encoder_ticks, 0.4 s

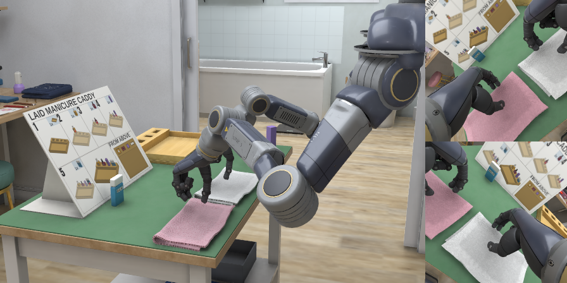R joints 26 33 -58 99 14 -85 31, 506 -77 55, -6 2 -100, 99 14 -5, 36, tips 15 21 124, 24 72 126, 7 72 125, -10 40 66, -21 39 59. L joints 40 49 -80 98 32 -73 36, 516 91 54, -5 -3 -100, -96 26 5, 36, tips 15 -21 125, 24 -72 125, 6 -72 125, -10 -40 66, -21 -39 60. Torso joints 545. Base. Camera 112 1316 556, 27 -92 -27, -96 -28 -1
2344,2419,1392,3176,2202,1086,2396,36,15,21,124,24,72,126,7,72,125,-10,40,66,-21,39,59,2501,2611,1141,3158,2413,1218,2455,36,15,-21,125,24,-72,125,6,-72,125,-10,-40,66,-21,-39,60,545,0,0,2048

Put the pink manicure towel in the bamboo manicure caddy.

2129,2533,1429,3006,2213,1114,2525,36,15,21,124,24,72,125,7,73,125,-10,40,66,-22,39,59,2619,2646,1159,3097,2527,1263,2295,36,15,-21,124,24,-72,125,6,-73,125,-10,-40,66,-21,-40,60,545,0,0,2048
